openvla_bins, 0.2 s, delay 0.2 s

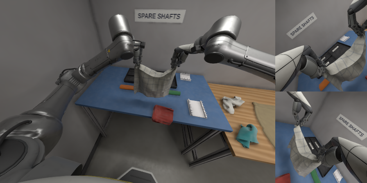R 216 -143 522, -5 62 78, -39 -74 56, 0, tips 20 57 129, 27 61 136, 5 57 135, -11 53 132. L 4 -175 554, 6 62 78, -37 74 -56, 0, tips 17 -43 134, 26 -54 136, 5 -51 135, -11 -51 132. Base. Head 12 44. Camera 636, 0 -72 -70

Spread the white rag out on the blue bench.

128 128 129 128 128 128 0 128 128 128 128 128 128 128 128 128 128 128 128 128 128 129 128 128 128 0 128 128 128 128 128 128 128 128 128 128 128 128 128 128 128 128 128
